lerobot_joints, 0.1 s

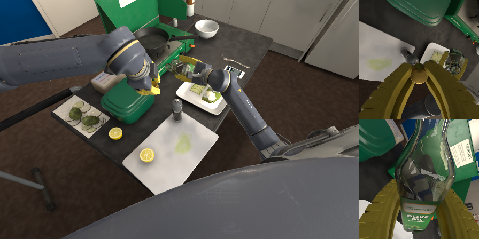R joints 11 27 -4 102 -137 42 -90, 687 -295 183, 88 41 -23, 41 -45 79, 59. L joints 85 12 -90 114 -146 91 141, 520 -119 285, 33 -32 -89, 82 -37 44, 18. Camera 84 -28 732, 50 -22 -84, -40 -92 0
{"right_j1.pos": 10.8, "right_j2.pos": 26.5, "right_j3.pos": -4.4, "right_j4.pos": 102.3, "right_j5.pos": -136.9, "right_j6.pos": 41.7, "right_j7.pos": -89.6, "right_grip.pos": 54, "left_j1.pos": 85.0, "left_j2.pos": 12.1, "left_j3.pos": -90.5, "left_j4.pos": 113.7, "left_j5.pos": -145.7, "left_j6.pos": 91.3, "left_j7.pos": 141.2, "left_grip.pos": 17}

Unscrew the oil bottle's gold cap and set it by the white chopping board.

{"right_j1.pos": 8.1, "right_j2.pos": 27.0, "right_j3.pos": -0.9, "right_j4.pos": 101.9, "right_j5.pos": -140.4, "right_j6.pos": 38.4, "right_j7.pos": -89.0, "right_grip.pos": 45, "left_j1.pos": 84.4, "left_j2.pos": 10.4, "left_j3.pos": -93.4, "left_j4.pos": 111.6, "left_j5.pos": -140.7, "left_j6.pos": 93.1, "left_j7.pos": 135.9, "left_grip.pos": 3}
